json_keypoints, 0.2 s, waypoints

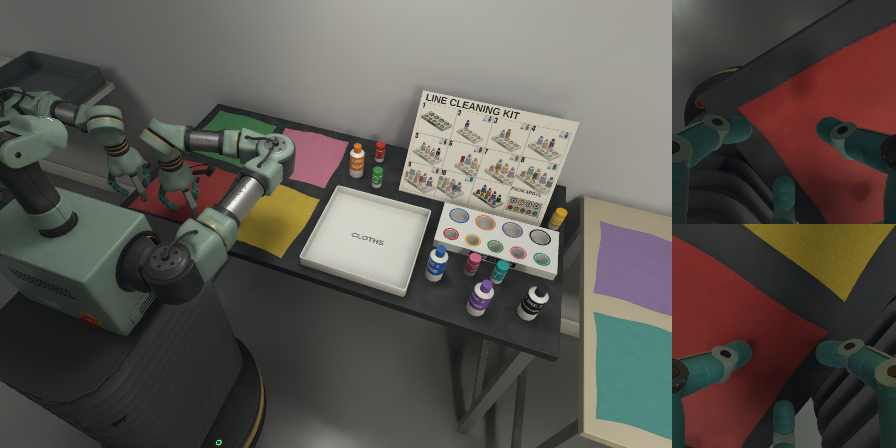R 344 6 58, 0 0 -100, -100 0 0, 56, tips 0 -36 147, 31 18 147, -31 18 146. L 344 173 58, 0 0 -100, 100 0 0, 56, tips 0 36 146, 31 -18 146, -31 -18 146. Base. Camera -285 -673 946, 61 22 -76, 35 -94 0
{"right": {"points": [343.5, 6.2, 178.1, 381.6, 5.7, 58.2, 305.5, 5.9, 58.1], "thumb": [0.0, -36.2, 146.5], "index": [31.0, 17.9, 146.5], "middle": [-31.2, 18.0, 146.5]}, "left": {"points": [343.9, 173.1, 177.7, 382.0, 172.5, 57.6, 305.6, 172.6, 57.7], "thumb": [0.0, 36.2, 146.3], "index": [31.3, -18.1, 146.4], "middle": [-31.3, -18.1, 146.4]}, "base": [0.0, 0.0, 0.000]}

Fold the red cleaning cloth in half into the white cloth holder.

{"right": {"points": [343.5, 10.5, 147.2, 381.6, 10.5, 27.3, 305.8, 10.4, 27.2], "thumb": [0.0, -36.5, 146.3], "index": [30.7, 18.3, 146.6], "middle": [-31.5, 17.7, 146.6]}, "left": {"points": [344.0, 168.0, 146.9, 382.4, 167.4, 27.0, 305.9, 167.5, 26.9], "thumb": [0.0, 36.4, 146.3], "index": [31.6, -18.3, 146.4], "middle": [-31.6, -18.2, 146.4]}, "base": [0.1, 0.1, 0.000]}
